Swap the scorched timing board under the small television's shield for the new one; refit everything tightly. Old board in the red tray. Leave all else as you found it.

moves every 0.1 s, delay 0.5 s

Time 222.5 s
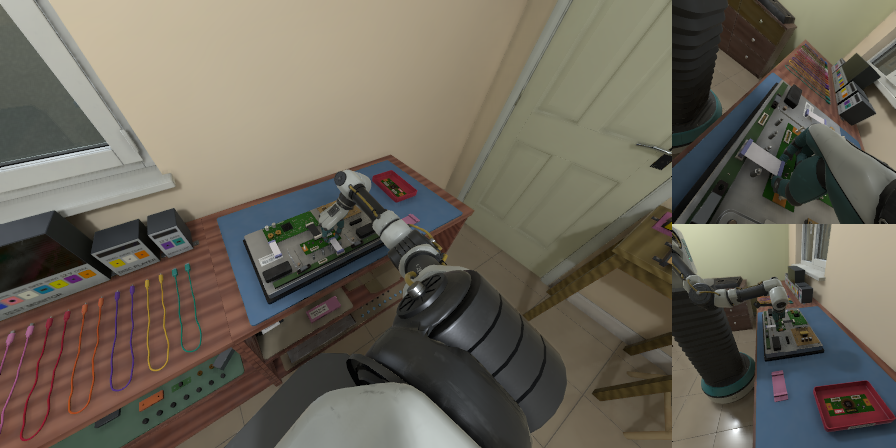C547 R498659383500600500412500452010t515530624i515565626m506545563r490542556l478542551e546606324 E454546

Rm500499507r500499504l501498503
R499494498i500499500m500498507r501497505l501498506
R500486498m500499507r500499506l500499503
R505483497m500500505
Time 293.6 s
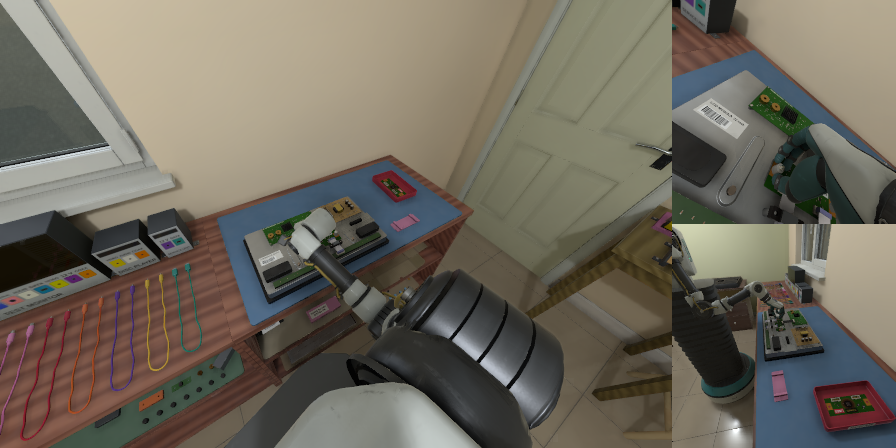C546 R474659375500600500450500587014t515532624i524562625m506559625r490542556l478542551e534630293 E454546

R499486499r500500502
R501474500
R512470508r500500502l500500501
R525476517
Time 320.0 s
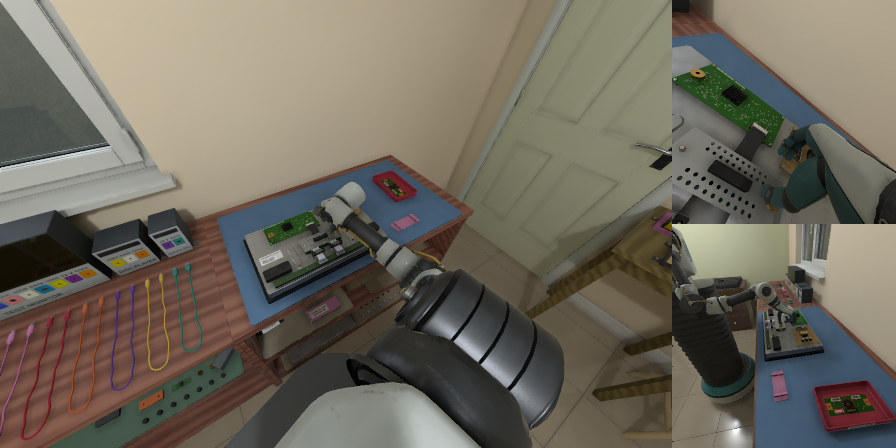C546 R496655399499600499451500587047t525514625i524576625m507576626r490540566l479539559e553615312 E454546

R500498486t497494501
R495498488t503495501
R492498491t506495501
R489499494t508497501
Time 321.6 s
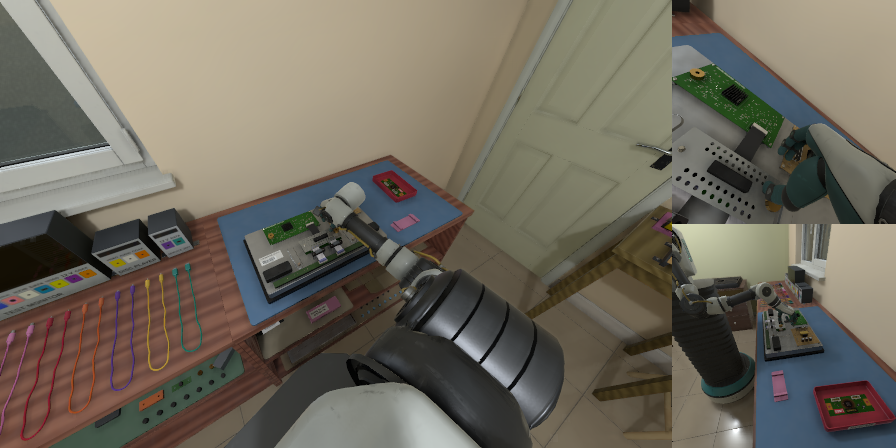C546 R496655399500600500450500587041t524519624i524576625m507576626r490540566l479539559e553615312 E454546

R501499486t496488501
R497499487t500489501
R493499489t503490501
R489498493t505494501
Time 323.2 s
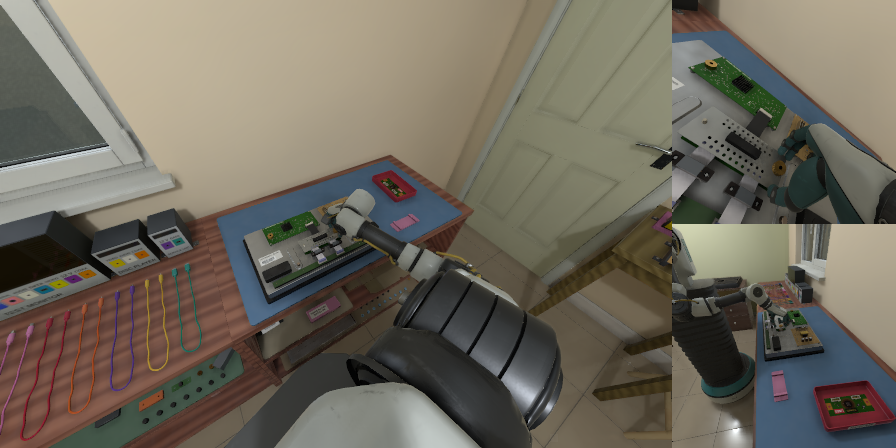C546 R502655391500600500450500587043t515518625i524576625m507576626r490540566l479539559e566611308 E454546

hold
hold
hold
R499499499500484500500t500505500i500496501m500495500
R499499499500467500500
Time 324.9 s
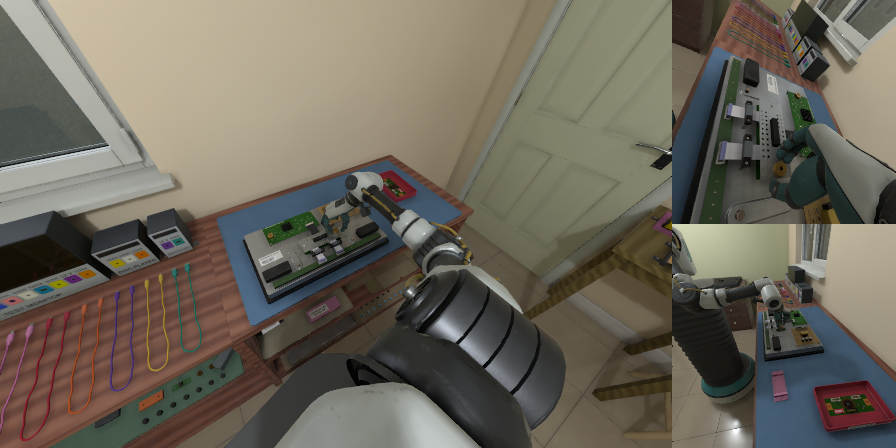C547 R502655391500600500400500497032t515523625i524570626m507570625r490540567l479539560e560602321 E454546

Rt500506500i500493500m500494500
Ri500498500m500497500
Rt500506499i499496499m500497499r500500499l500500499
Rt501512497i499492498m499494498r500500497l501500497
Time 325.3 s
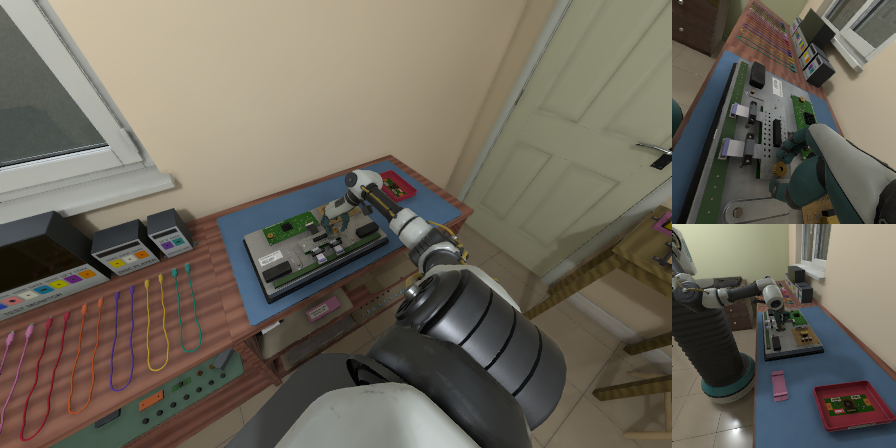C547 R502655391500600500400500493032t515523625i524570626m507570625r490540567l478539560e557602323 E454546

Rt501517495i499490497m499492497
Rr500500497
R500497499500501500500t501514496r500500497l501500497
R500497499500511500500t501509498i499494499m500496499r500500497
R500497499500522500500t501507498i499495499m500497499r500500497
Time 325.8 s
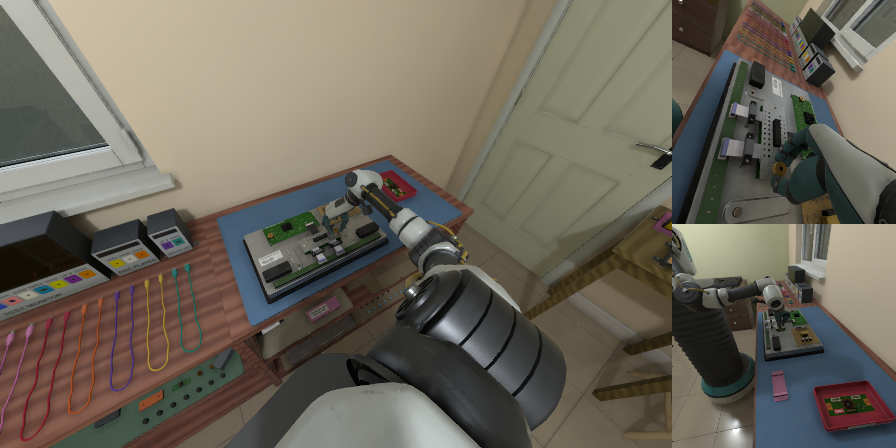C547 R502655391500600500400500494018t515530625i524563626m507564625r490540566l478539560e557602323 E454546

R500498498500530500500t501506499i499496499m500498500r500500497l500500498
R500498498500531500500t502504499m500499500r500501498l500501498
R500498499501532500500l500501499
R500498500501532500500i499497499
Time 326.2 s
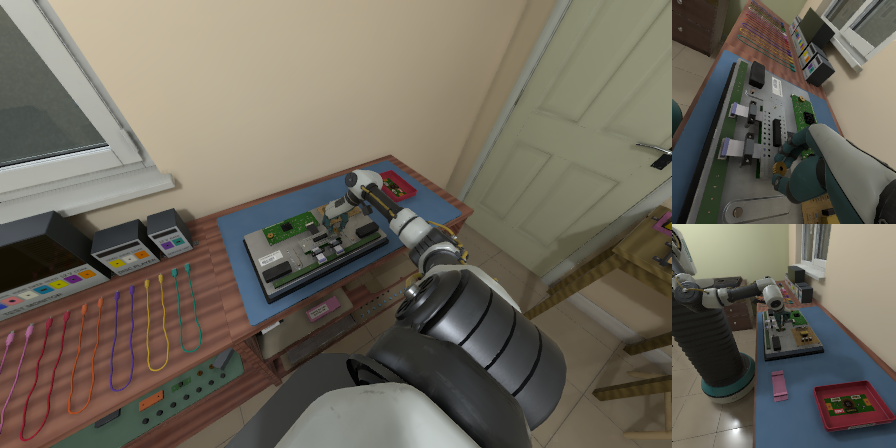C547 R502655391500600500400500495014t515532624i524561625m506562625r490540562l479539556e557602322 E454546

R500499500500532500500t502502499r499501501l500500501
R499499499500532500500i499497499r499500502l500500502
R500499499500532500500i499498499m500499499r500500502l500500503
R500499499500532500500i499497499m500498499r500500502
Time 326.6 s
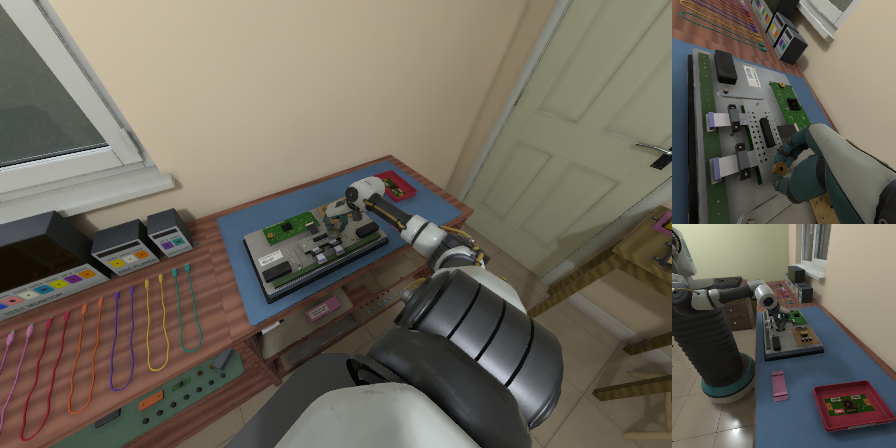C547 R502655391500600500405500532015t514532624i524561626m506563626r490540559l479540553e566601318 E454546

R500498499500532499500t502505499
R500498500500533499500t503507499i499495499m500496499r500500499l500500499
R500499500500532499500t503508498i498494498m500496498r500501497l500501498
R500499500500532500500
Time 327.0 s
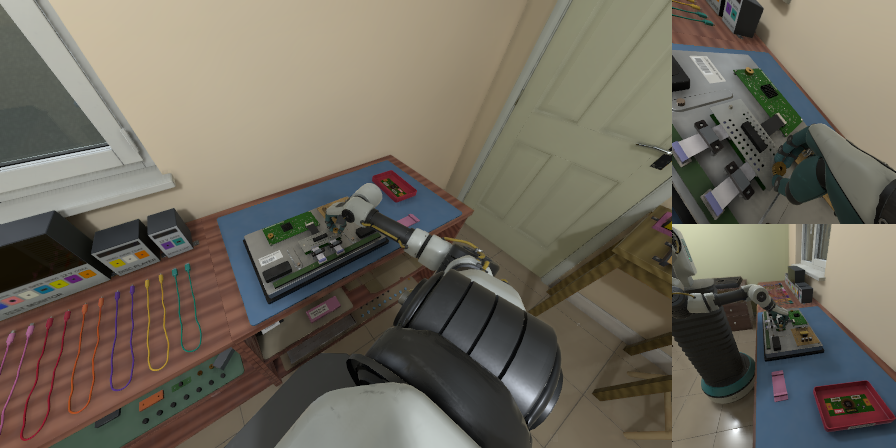C547 R502655391500600500426500568016t514531624i524561626m506562626r490541560l479540555e570604313 E454546

R500499499500532500500t502506498i499495498m500498499r500501497l501501498
R500499499501532499500t502505499i499496499m500499500
R500498499500532499500t502507499i499495499m500498500
R500498499500530499500t503510498i498494499m500497499l500500499
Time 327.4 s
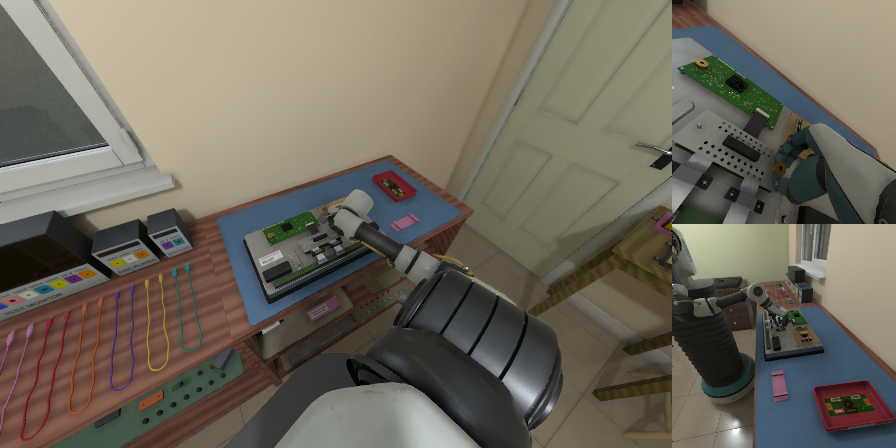C546 R502655391500600500461500592015t515532624i524562626m506562625r490541561l478540556e565612307 E454546

R500498499500521499500t504510497i498493498m500496498r500501499l500500498
Rt504507498i498494498m500498499r500501498
Rt505505498i499495498r500500499l500500499
R500499499500500500500t504504499i499496499m500499500r500500501l500500501
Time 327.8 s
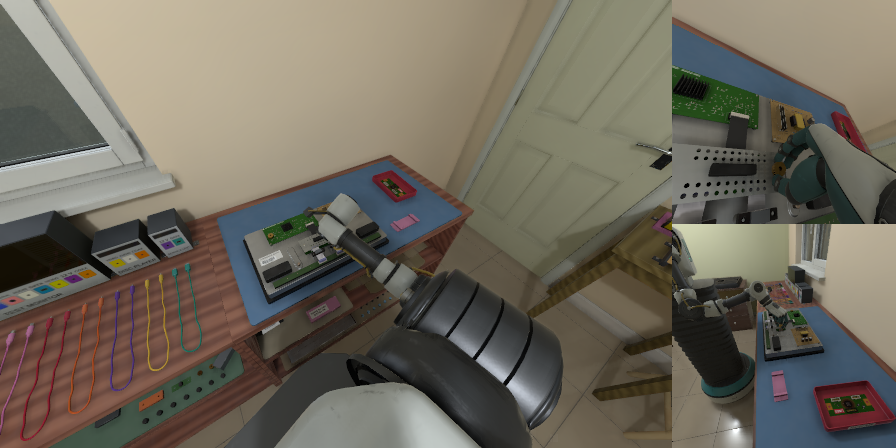C546 R502655391500600500502500600015t514531624i524561625m506561625r490542558l479541553e552621304 E454546

Ri499497499r500499502l500499502
Rt502503500i499498500m501500500r500500501l500500501
Rt500501500i500499500m500500499r500500499l500500499
Rt500498500i500501500m500502500
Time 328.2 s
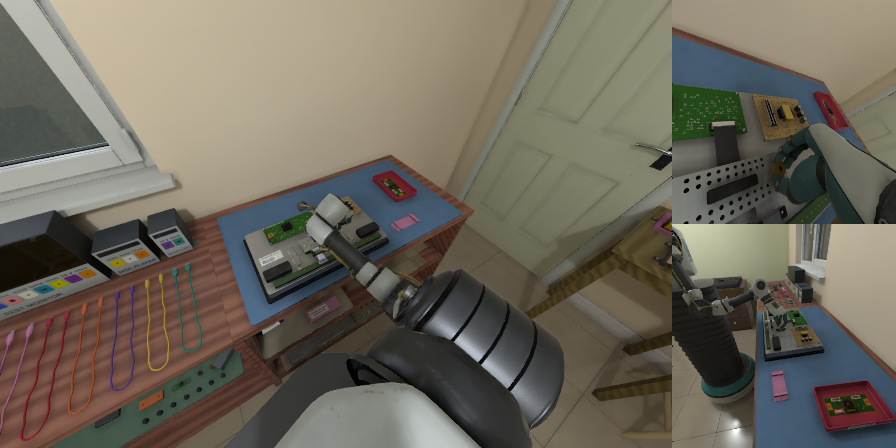C547 R502655391500600500526500597014t513531624i524561626m506561625r490543557l478541551e542624303 E454546

Rt500496500i500503500m499504500
Rt500491499i500510499m500510500r500500501l501500501
Rt501492500i499511499m500509500r500500503l501499504
Ri500507499r500499504l500499503
Rr500497504l500499506
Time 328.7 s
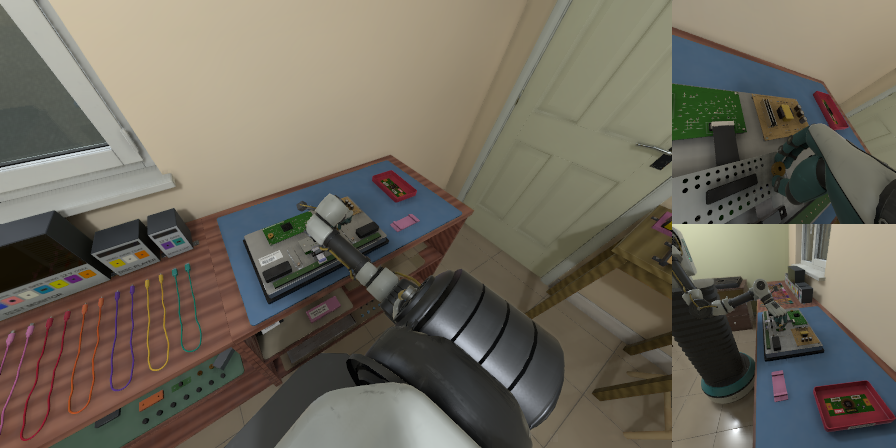C546 R502655391500600500526500597016t514530624i524562626m506561625r490542558l478541552e541624303 E454546

R499493499r500498504l500499504
R497482499r500498503l501499504
R487476499501496500500r500500502
R471482498500489500500r500500502
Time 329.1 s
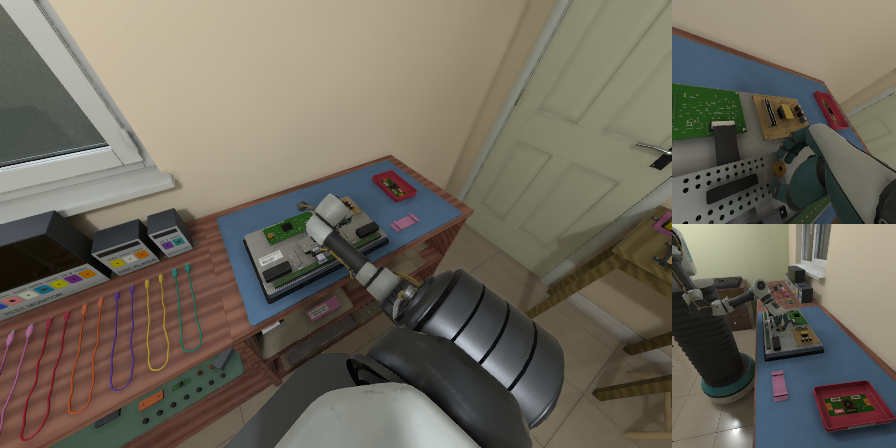C547 R502655391500600500526500597034t514522624i524572625m506571625r490542559l479540554e541624303 E454546

R455492496500484500500
R447497496500481500500
R444498496500480500500r499501501
R445498496500479500500
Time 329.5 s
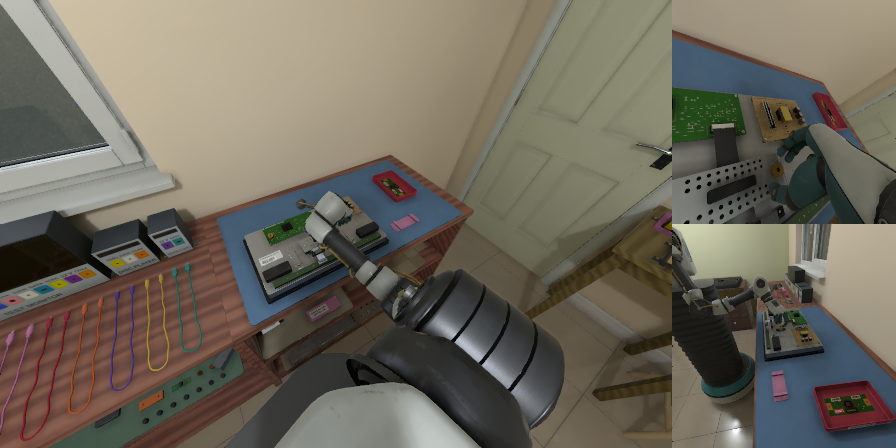C547 R501651391500600500526500597036t515521624i524573625m506572625r491539564l479539559e541624303 E454546

R445499496500480500500
R446499496501480500500
R446498496501480501500
R446498495500480501500
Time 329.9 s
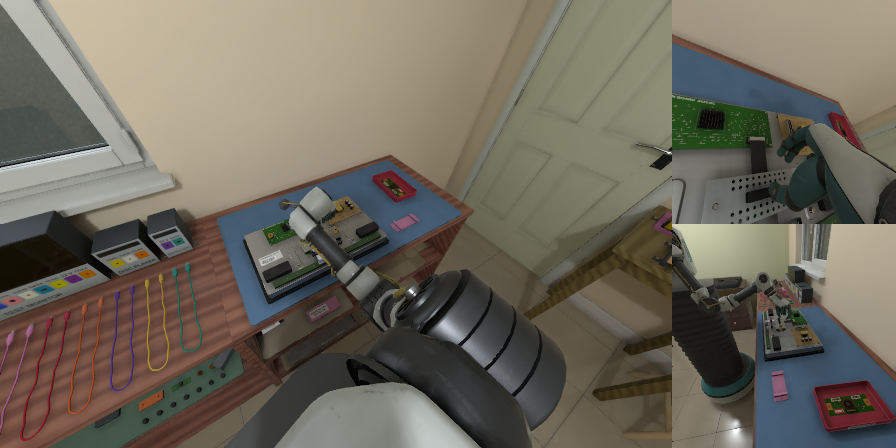C546 R485649390500600500505500600036t515521624i524573625m506572625r491539565l479539559e530625303 E454546

R447499495500481501500
R451503496500482500500
R462509497500485500500
R479516498
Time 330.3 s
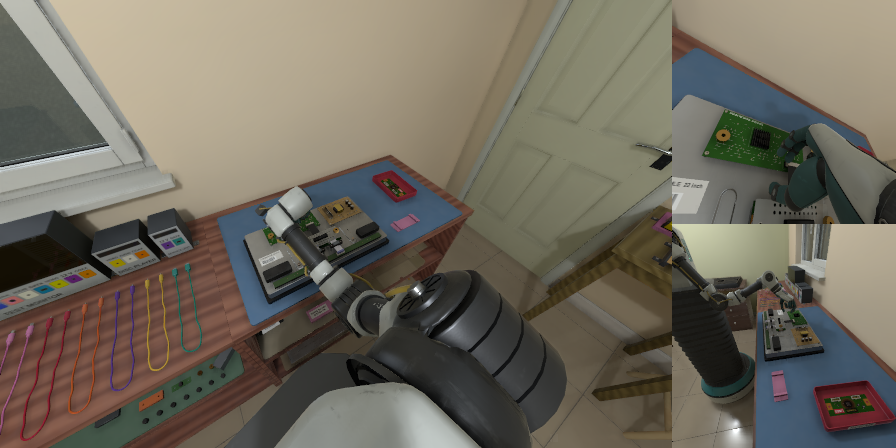C546 R464649389501600500478500598036t515521624i524573625m506572625r490540566l479539559e513625302 E454546

R492518498
R499511498501500501500
hold
hold
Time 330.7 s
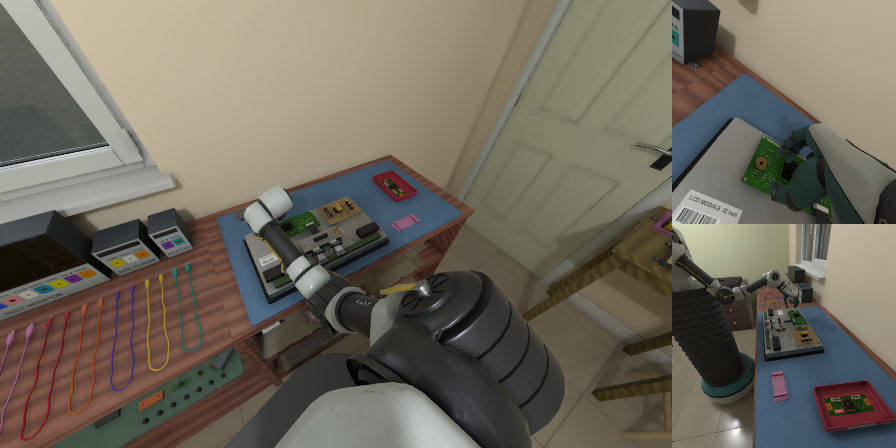C546 R444650389501600500454501589036t515521624i524573625m506572625r490540566l479539559e500620302 E454546

hold
hold
hold
R501497498
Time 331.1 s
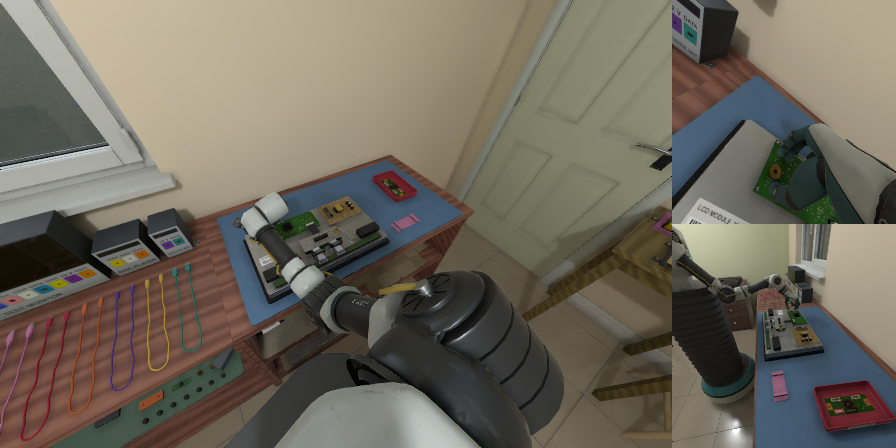C547 R441656388500600500450500587036t515521624i524573625m506572625r490540566l479539559e497619302 E454546

hold
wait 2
R500503499
R500508498
R500510498
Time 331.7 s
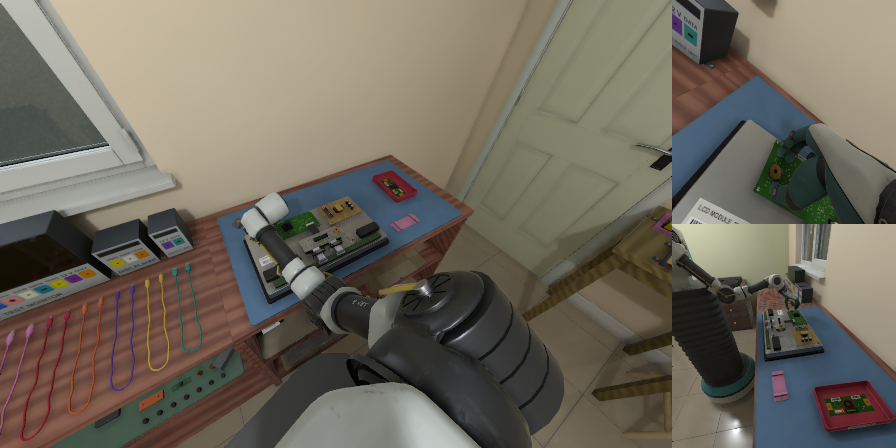C547 R441655388500600500450500587036t515521624i524573625m506572625r490540566l479539559e497619302 E454546

R499508498
hold
hold
hold
Rt500512500i500489500m500489500
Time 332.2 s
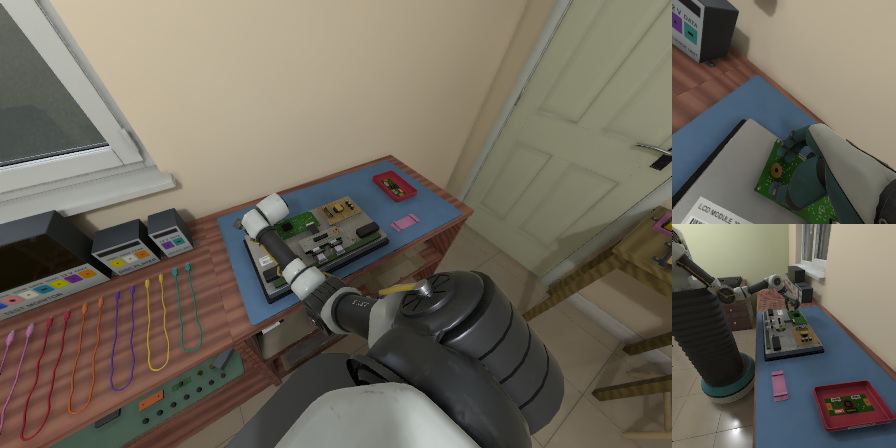C546 R441657388500600500450500587036t515521624i524573625m506572625r490540566l479539559e498620302 E454546

hold
Ri499489500
R500499499t501505499i499499500m500499500
Rt501508498i499498499m500498499r500500498l500501498
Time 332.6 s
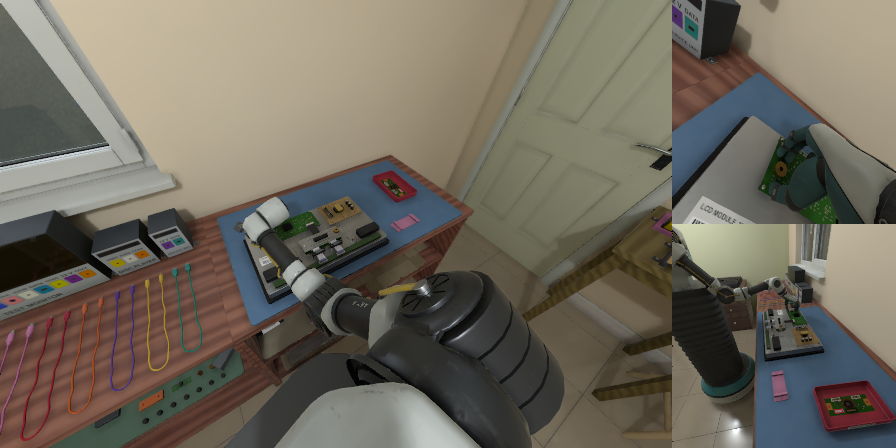C546 R441659388500600500450500587036t515521624i524573625m506572625r490540566l479539559e498620301 E454546

Rt501513496i499497498m500496498r500500497l501500497
Rt501511497i499495499m500495498l501500497
Rt501511497i499494499m500494498r500500497l501500497
R500492499r500500497
